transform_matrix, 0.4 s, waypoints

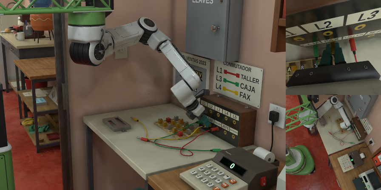R 868 -112 54, 63 -8 -77, -13 -99 0, 12. Base. Camera -307 -1335 664, 54 80 -27, 83 -56 0
matrix: 0.763 -0.126 0.634 0.868 -0.095 -0.992 -0.083 -0.112 0.640 0.003 -0.769 0.054; gripper: 0.012
base: 0.000 0.000 0.000

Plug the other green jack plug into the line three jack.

matrix: 0.754 -0.129 0.644 0.869 -0.096 -0.992 -0.085 -0.113 0.650 0.002 -0.760 0.054; gripper: 0.030
